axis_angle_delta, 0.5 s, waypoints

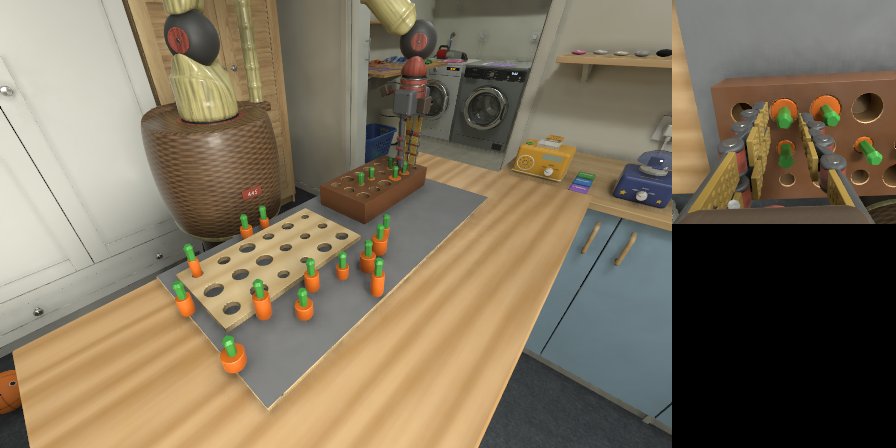R 487 332 109, 0 0 -100, 5 -100 0, 29. Camera 933 -354 419, -61 57 -55, 69 72 -2

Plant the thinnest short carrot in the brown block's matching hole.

position: 3.4 -6.6 3.8; rotation: 0.48 -0.85 0.21 0.1
